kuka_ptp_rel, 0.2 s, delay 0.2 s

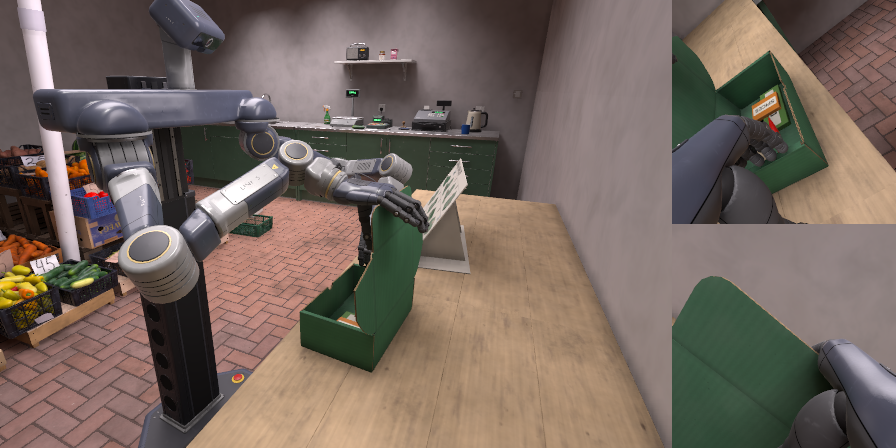R joints 22 70 -71 101 14 -78 59, 597 -19 245, 49 6 -87, 86 12 50, 96, tips 15 -10 123, 21 104 125, 4 104 125, -12 105 122, -28 103 103. L joints 52 66 -75 86 97 -82 -54, 470 164 100, -4 -1 -100, -9 100 -1, 74, tips 15 -2 125, 21 -92 126, 4 -91 124, -13 -92 122, -28 -94 107. Torso joints 560. Base. Camera 807 -645 503, -45 83 -34, 88 48 1

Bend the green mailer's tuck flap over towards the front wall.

R: PTP_REL {A1 3.29, A2 -5.73, A3 -7.79, A4 0.67, A5 -16.31, A6 5.10, A7 7.38}
L: PTP_REL {A1 -0.34, A2 0.14, A3 0.10, A4 -0.50, A5 0.12, A6 -0.07, A7 -0.11}
L: GRIP(75.4)
L: SET_middle({middle_x 0.2, middle_y -1.1, middle_z 0.0})
SET_torso({t1 -1.0})
